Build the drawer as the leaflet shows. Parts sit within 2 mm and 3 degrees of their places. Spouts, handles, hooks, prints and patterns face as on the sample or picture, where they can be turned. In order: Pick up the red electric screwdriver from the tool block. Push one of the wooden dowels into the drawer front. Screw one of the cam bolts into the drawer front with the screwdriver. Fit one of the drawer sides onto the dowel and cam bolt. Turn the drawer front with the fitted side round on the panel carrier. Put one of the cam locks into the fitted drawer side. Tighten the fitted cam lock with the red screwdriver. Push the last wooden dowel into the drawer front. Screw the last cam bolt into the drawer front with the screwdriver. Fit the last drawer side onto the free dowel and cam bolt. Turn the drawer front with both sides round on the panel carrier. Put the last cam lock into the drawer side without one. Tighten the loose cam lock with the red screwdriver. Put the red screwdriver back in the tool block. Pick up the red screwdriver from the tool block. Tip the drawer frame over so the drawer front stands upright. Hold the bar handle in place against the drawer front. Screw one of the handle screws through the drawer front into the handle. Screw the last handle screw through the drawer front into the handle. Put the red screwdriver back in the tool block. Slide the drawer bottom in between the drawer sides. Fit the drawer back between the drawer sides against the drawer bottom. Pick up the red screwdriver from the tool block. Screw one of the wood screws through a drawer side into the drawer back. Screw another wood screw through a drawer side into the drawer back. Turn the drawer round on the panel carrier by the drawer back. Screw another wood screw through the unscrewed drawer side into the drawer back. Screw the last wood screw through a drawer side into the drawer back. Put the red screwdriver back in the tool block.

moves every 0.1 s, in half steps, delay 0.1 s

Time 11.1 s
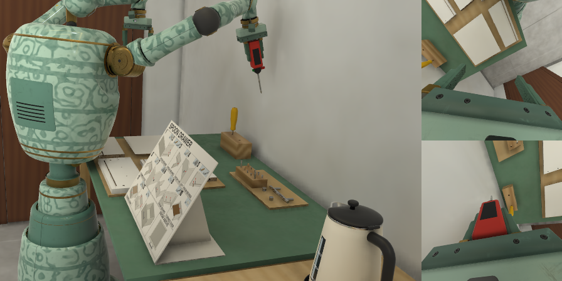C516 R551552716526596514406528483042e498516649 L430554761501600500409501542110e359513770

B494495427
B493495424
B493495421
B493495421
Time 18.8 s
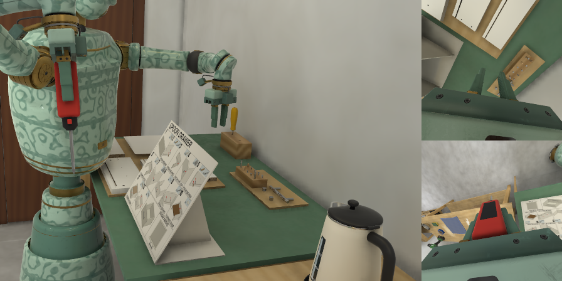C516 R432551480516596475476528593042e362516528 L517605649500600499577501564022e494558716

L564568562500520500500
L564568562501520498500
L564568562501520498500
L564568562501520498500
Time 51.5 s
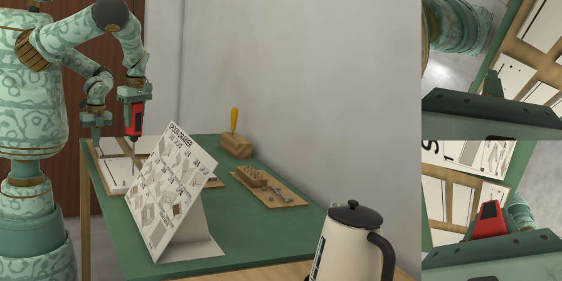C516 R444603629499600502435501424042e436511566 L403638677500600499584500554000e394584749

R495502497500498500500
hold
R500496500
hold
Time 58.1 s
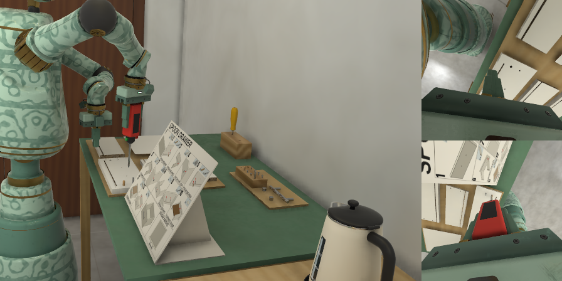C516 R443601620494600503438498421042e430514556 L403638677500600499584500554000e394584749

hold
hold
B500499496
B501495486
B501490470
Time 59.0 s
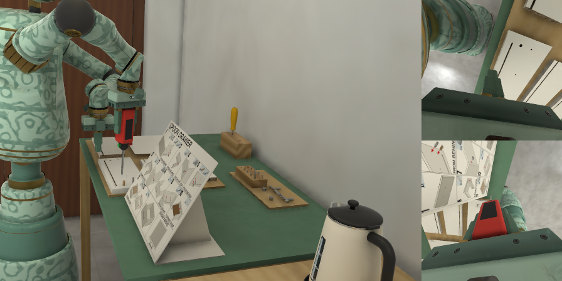C516 R439601595494600504425498433042e415514534 L409638658500600499592500538000e413584731

B502476429
B502476431
B502478438
B502482449
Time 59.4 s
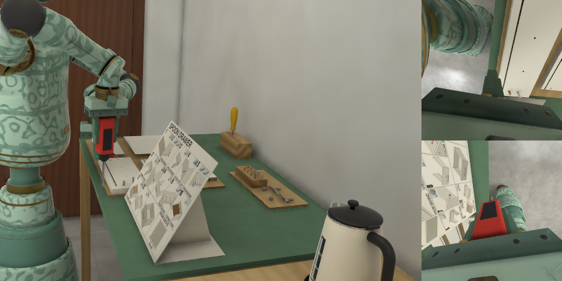C516 R430601570495600505415498448042e398514517 L412638638500600499598500521000e427584711

B501487462
B501492477
B501497491
hold
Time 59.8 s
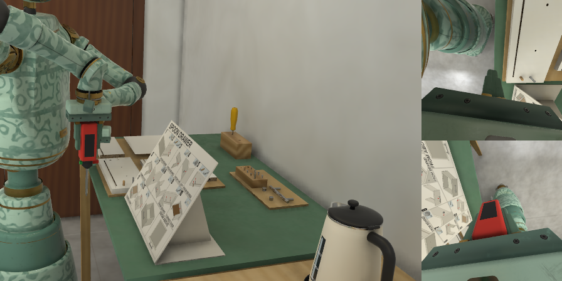C516 R423601557496600505410498457042e383514506 L412638626500600499599500511000e436584695

hold
hold
hold
hold
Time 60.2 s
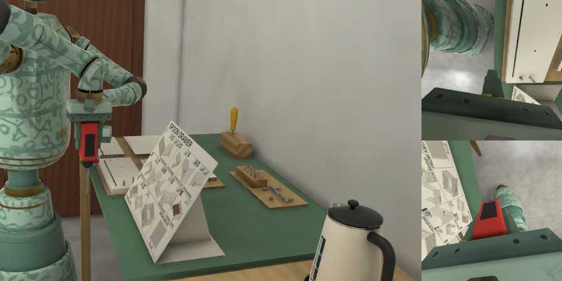C516 R423601558495600505410498457042e383514506 L412638627500600499599500511000e436584695

hold
hold
Le512480496
Le528450488
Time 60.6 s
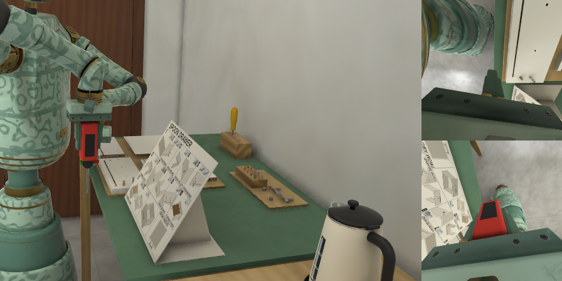C516 R423601558495600505410498457042e383514506 L412638627500600499599500511000e436583695

Le533432481
Le531428478
L501498502e529426475
Le524424471
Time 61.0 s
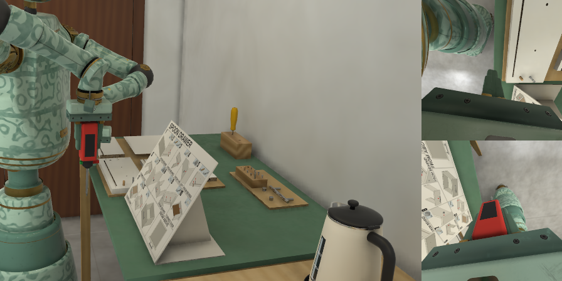C516 R423601558495600505410498457042e383514506 L412638627500600499599500511000e443568690

L501498502500500500500e516436474
Le507464485
hold
hold
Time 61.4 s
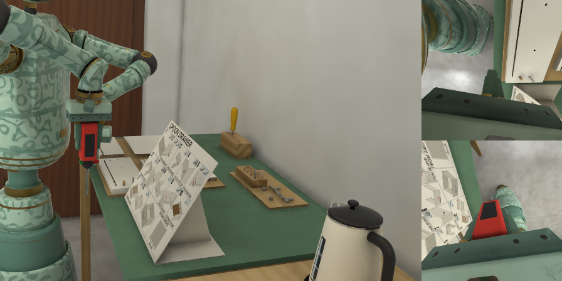C516 R423601558495600505410498457042e383514506 L412638627500600499599500511000e445559687

hold
L503500505500506503500
L506500508499514506500
L509502513499522508500
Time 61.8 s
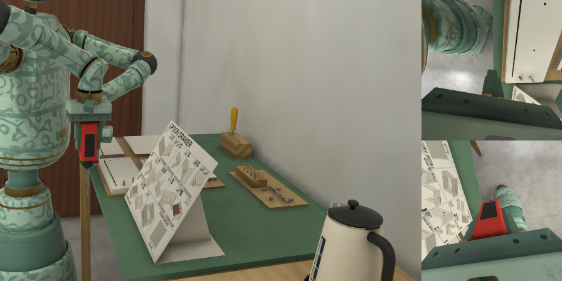C516 R423601558495600505410498457042e383514506 L413638628499600499600501508000e445559688

L513502515497528510500
L515500518496532512500
L517500520496534512500
L518502522496536512500
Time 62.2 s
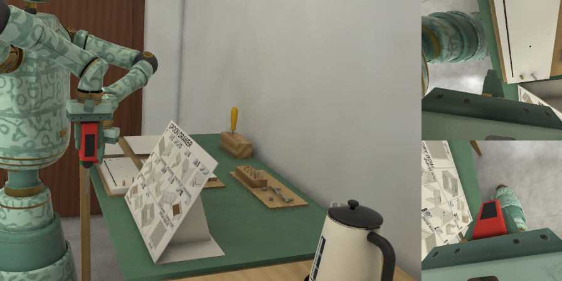C516 R423601558495600505410498457042e383514506 L416638631491600498599509486000e445560695

L516502523496536512500
L516502523498536514500
L517502525498536514500
L516502526496536512500
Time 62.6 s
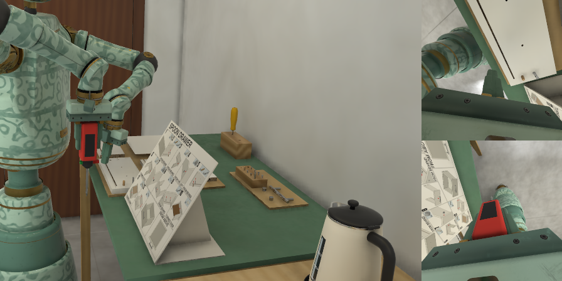C516 R423601558495600505410498457042e383514506 L419639636480598500590518460000e444561702

L516500526496536512500
L516500526498536511500
L517502527498536511500
L518502526496536512500
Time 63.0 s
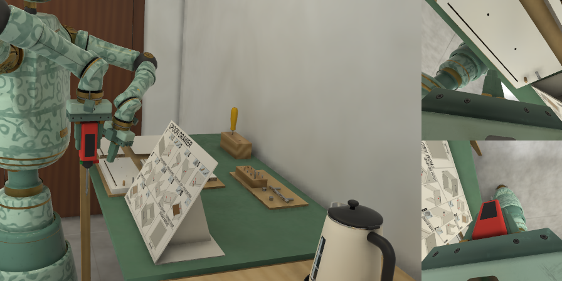C516 R423601558495600505410498457042e383514506 L423639641472596504575524438000e443562707

L518502526498536514500
L518502526498536514500
L520502528496536512500
L520500528496536512500
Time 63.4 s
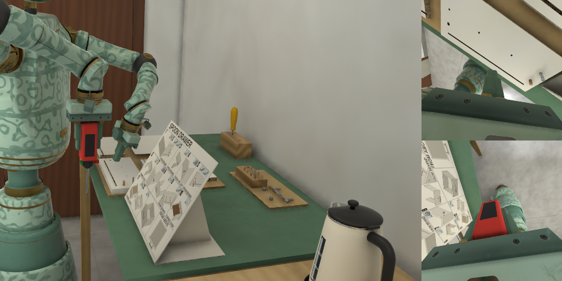C516 R423601558495600505410498457042e383514506 L427640647465593510552529420000e443564709

L520500528496536512500
L520502528496536512500
L521502529496536512540
L522502528498536511540
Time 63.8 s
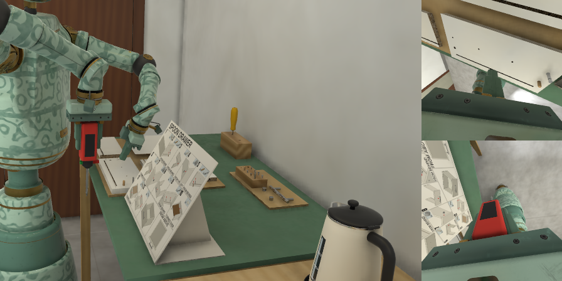C516 R423601558495600505410498457042e383514506 L433640654459589519523530407000e442565709

L522502528498536511540
L524502527498536514540
L524502527498536514540
L526502526496536512540
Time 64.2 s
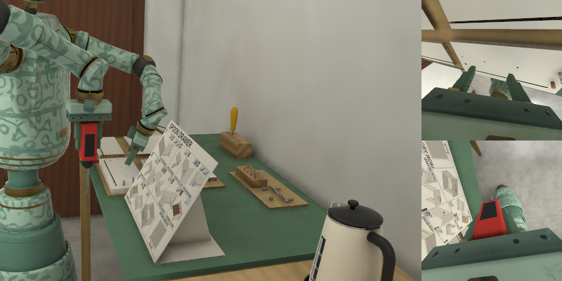C516 R423601558495600505410498457042e383514506 L438641660457586528494529404080e442566708

L524500524498536511500
L526502523498536511500
L526502523496536512500
L527502525496536512500
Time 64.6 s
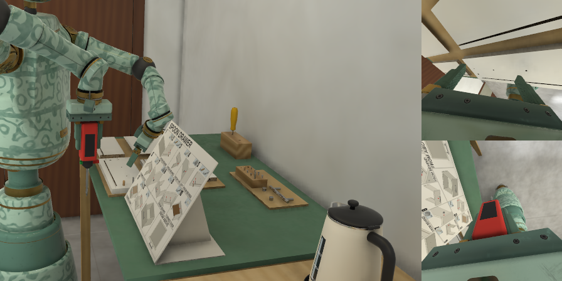C516 R423601558495600505410498457042e383514506 L443641664458583537469525408109e442567706

L529502524496536512500
L528504519496536512500
L527504518498536511500
L528502519498534511500
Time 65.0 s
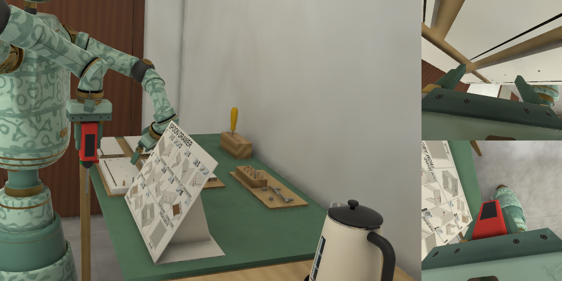C516 R423601558495600505410498457042e383514506 L449642669461580546444519420109e442568704

L528502519496536512500
L528504515496536512500
L528504512496536512500
L528504512498536511500
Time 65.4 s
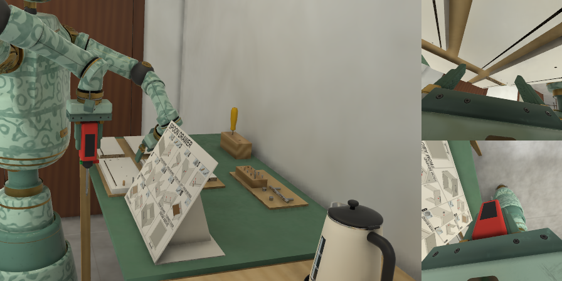C516 R423601558495600505410498457042e383514506 L455643672467578553423511437109e442571701

L527504510498534511500
L522504507497530510500
L519502506496526508500
L515502504497520507500
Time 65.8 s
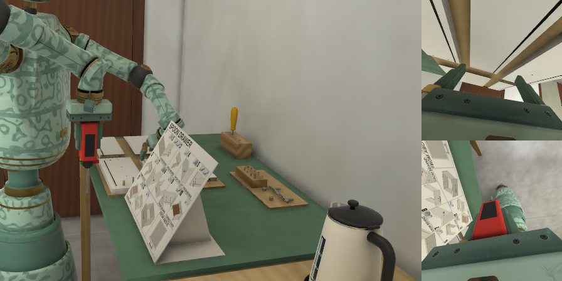C516 R423601558495600505410498457042e383514506 L462644674475577559409502460109e441574699

L510502503499514506500
L504500502
hold
hold
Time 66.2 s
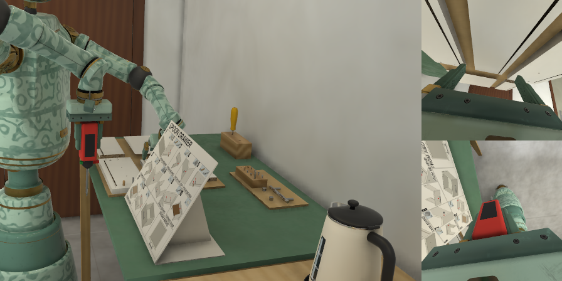C516 R423601558495600505410498457042e383514506 L463644675477576560406499466109e440575698

hold
hold
L503514490
L506530481499500498500
L509540474
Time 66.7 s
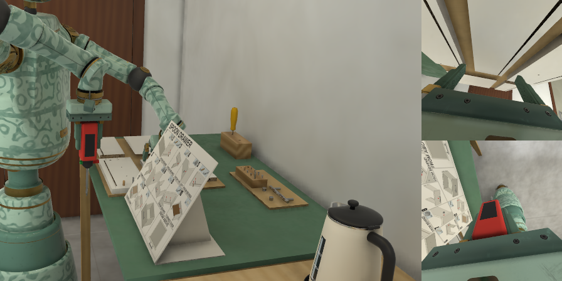C516 R423601558495600505410498457042e383514506 L464647673477577560406499465109e439577695

L509540474500502497500
L506536477
L505528479
L502516489
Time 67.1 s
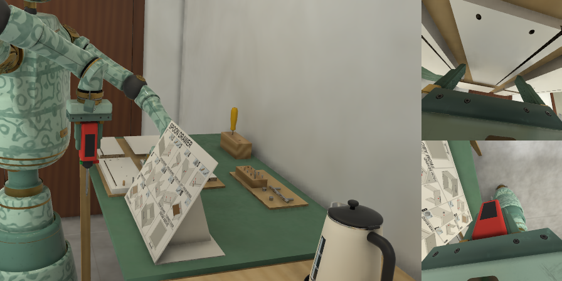C516 R423601558495600505410498457042e383514506 L466655668478576561406500466109e436582685

hold
L501500502
L501498502499500498500
hold
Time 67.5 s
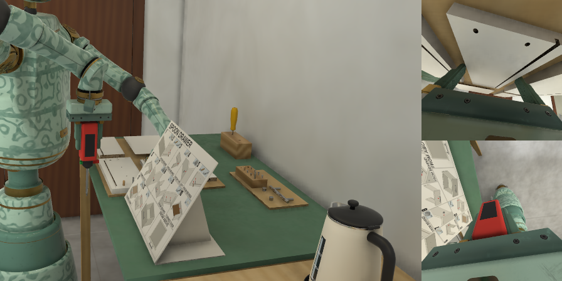C516 R423601558495600505410498457042e383514506 L466656668479577560406501466109e436583685

L498500501500500500460
L498500501500500500460
L499500498500500500460
L500498500500500500490
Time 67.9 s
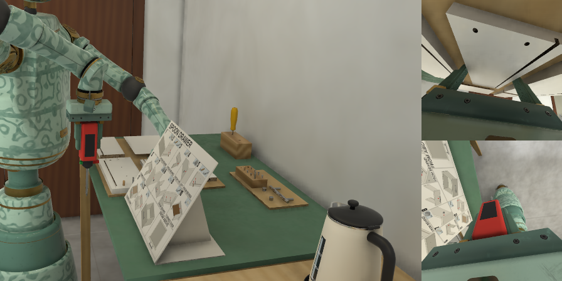C516 R423601558495600505410498457042e383514506 L466656668479577560406501466099e436583685

L500498500500500500490
L500498500500500500490
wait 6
L499498498
hold
hold
hold
L495480511
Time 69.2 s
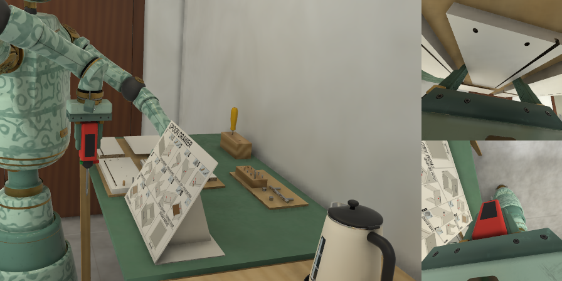C516 R423601558495600505410498457042e383514506 L466656667479577560406501466099e436583684

L491460521497500500500
L486442525493500497500
L481430518488500496500
L477428499478498493500
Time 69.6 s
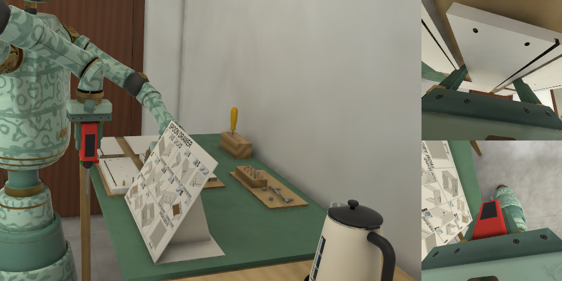C516 R423601558495600505410498457042e383514506 L464649670480579558406501466099e439579695

L475432478471498491500
L474438467466500490500
L474444462465500488500
L474448457465500488500
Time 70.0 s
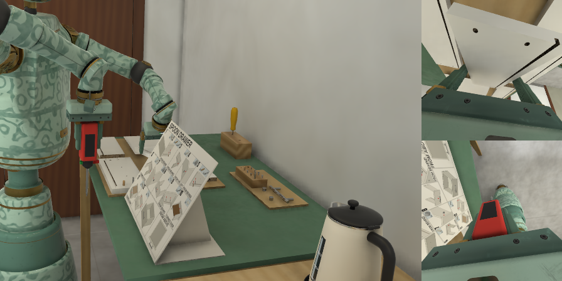C516 R423601558495600505410498457042e383514506 L459635667486590541406501466099e440571710

L475450451465500488500
L476452448465500488500
L476456448465498488500
L475458447465498488500
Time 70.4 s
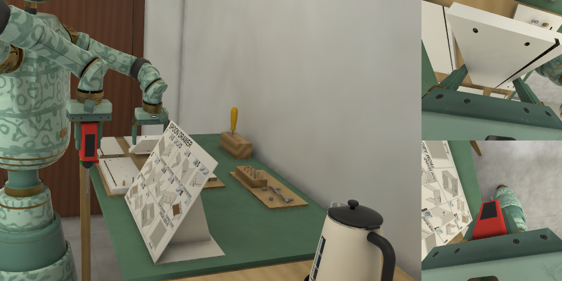C516 R423601558495600505410498457042e383514506 L454624657495599516406501466099e438569718

L476460446465500488500
L478464445465500488500
L478466445465500488500
L479470446465500488500
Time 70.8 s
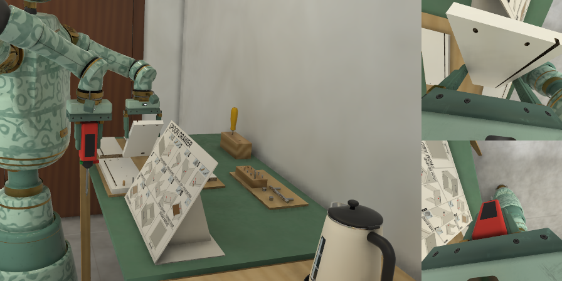C516 R423601558495600505410498457042e383514506 L449616645505599489406501465099e436572722

L480472448465500488500
L483474451465500488500e475544503
L484476453464500486500
L485480454464500486500
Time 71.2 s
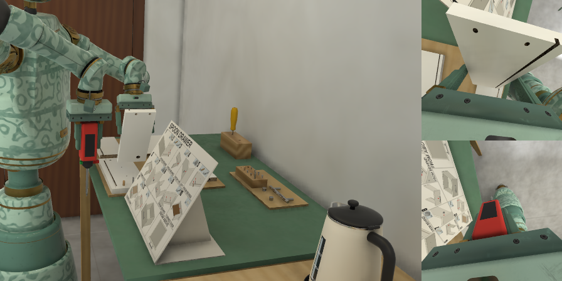C516 R423601558495600505410498457042e383514506 L446610634514592464406500465099e431580723

L486482459465500488500
L487486465465500488500
L491488470466500487500
L492498479470500489500
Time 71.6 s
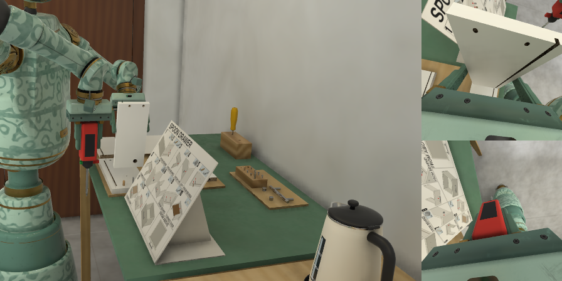C516 R423601558495600505410498457042e383514506 L443606625522578441406500465099e424590724

L494508485476500490500
L496520491484500494500
L496528498
L498520501497500500500
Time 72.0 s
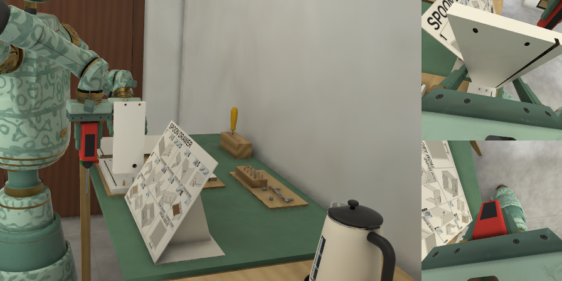C516 R423601558495600505410498457042e383514506 L442608621527564428406500465099e414597727

L498508501
hold
hold
hold
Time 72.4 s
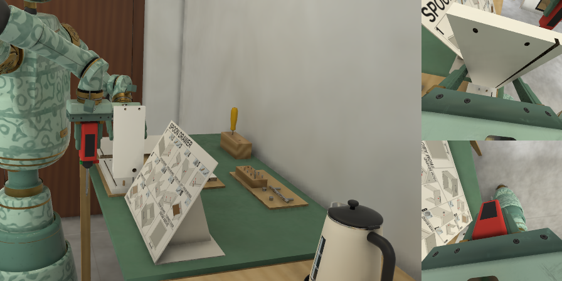C516 R423601558495600505410498457042e383514506 L442611621527564428406500465099e412599728

L496504512
L496510525502500499500
L496512525e482500520
L496512515
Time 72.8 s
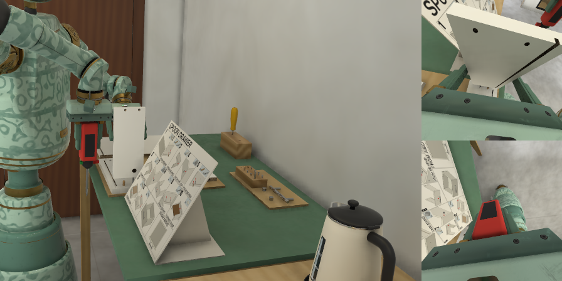C516 R423601558495600505410498457042e383514506 L441613625527564428406501465099e410598731

L496514505
L498514501
hold
L501502502
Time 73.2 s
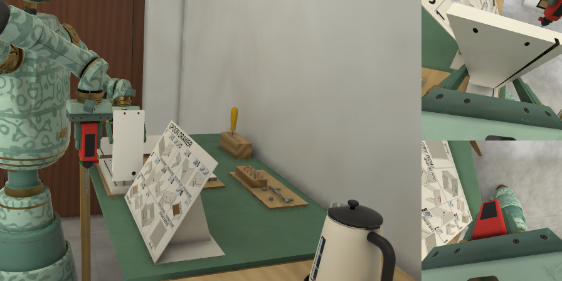C516 R423601558495600505410498457042e383514506 L441615625527564428406501465099e408599732

hold
hold
hold
L500504500
L500512500
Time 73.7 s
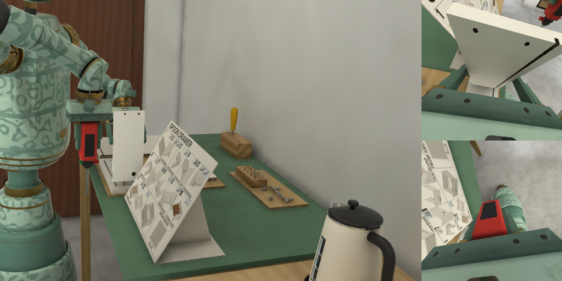C516 R423601558495600505410498457042e383514506 L441616625527564428406500465099e408599732

L498514501
L498516501
L500520500
L500522500503500500500
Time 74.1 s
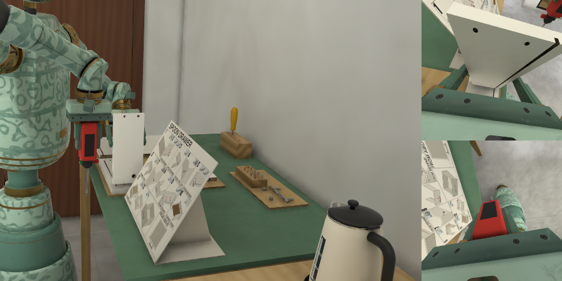C516 R423601558495600505410498457042e383514506 L441618625528564428406501465099e406600732

L501526502
L501530502
L501534502
L501536502
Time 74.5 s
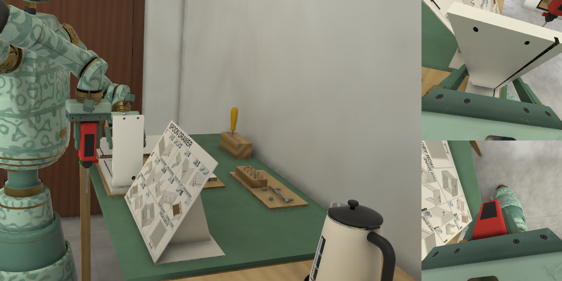C516 R423601558495600505410498457042e383514506 L441620625528563427406502465099e405600733

hold
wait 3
L501526502
L501522502
hold
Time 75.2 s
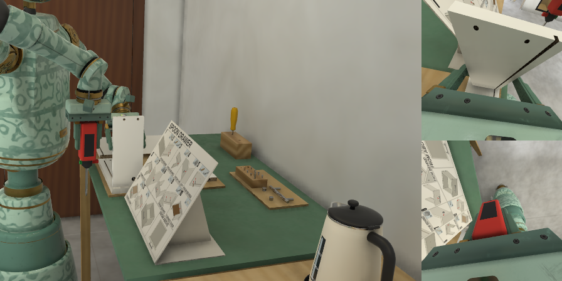C516 R423601558495600505410498457042e383514506 L441620625528562427406502465099e405600733

hold
L501512502504500502500
L501504502501500502500
L501500502
L501498502
